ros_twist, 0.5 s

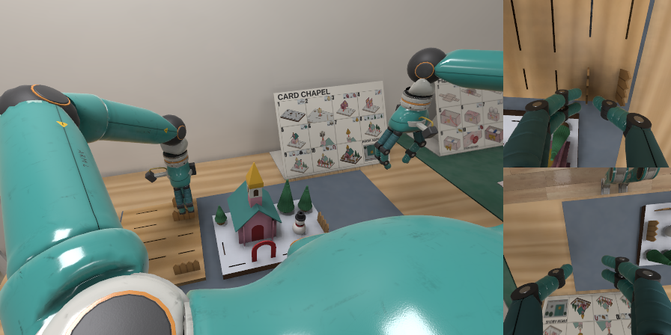R 427 -336 1022, 0 0 -100, 3 100 0, 42, tips 0 -30 145, 12 29 147, -12 29 147. L 541 211 894, -1 0 -100, 100 0 -1, 16, tips 0 17 146, 12 -16 147, -12 -16 146. Base. Camera -70 156 1429, 80 -18 -58, -24 -97 -3

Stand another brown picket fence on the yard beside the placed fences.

right_twist: {linear: {x: 0.000, y: 0.000, z: 0.000}, angular: {x: 0.00, y: 0.00, z: 0.00}}
right_gripper: {position: 0.042}
right_thumb: {thumb_x: 0.000, thumb_y: 0.000, thumb_z: 0.000}
right_index: {index_x: 0.000, index_y: 0.000, index_z: 0.000}
right_middle: {middle_x: 0.000, middle_y: 0.000, middle_z: 0.000}
left_twist: {linear: {x: 0.000, y: 0.000, z: -0.040}, angular: {x: 0.00, y: 0.00, z: 0.00}}
left_gripper: {position: 0.016}
left_thumb: {thumb_x: 0.000, thumb_y: 0.000, thumb_z: 0.000}
left_index: {index_x: 0.000, index_y: 0.000, index_z: 0.000}
left_middle: {middle_x: 0.000, middle_y: 0.000, middle_z: 0.000}
cmd_vel: {linear: {x: 0.000, y: 0.000}, angular: {z: 0.000}}
